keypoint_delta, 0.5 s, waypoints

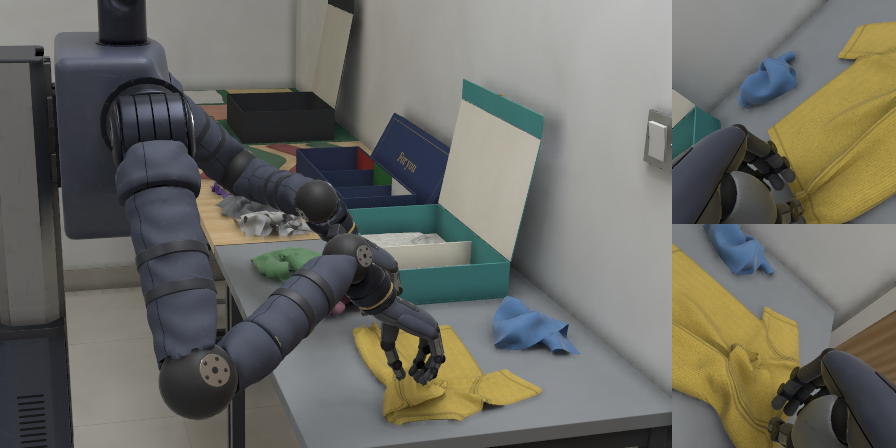R 125 691 1419, 0 100 0, 96 0 27, 7, tips 15 37 123, 21 58 125, 4 60 125, -13 62 122, -28 64 109. L 84 698 1682, 0 100 0, -99 0 -16, 16, tips 15 -31 125, 21 -62 125, 4 -62 126, -13 -63 121, -28 -65 110. Base. Camera 1556, 1 31 95, 100 -2 0

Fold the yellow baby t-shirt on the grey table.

R482538494493500499505500502t499496501i500503501m500502501r500500500l500501500 L488531496504501500495501499t500500500i500500500m500500500r500500500l500500500 B500500500
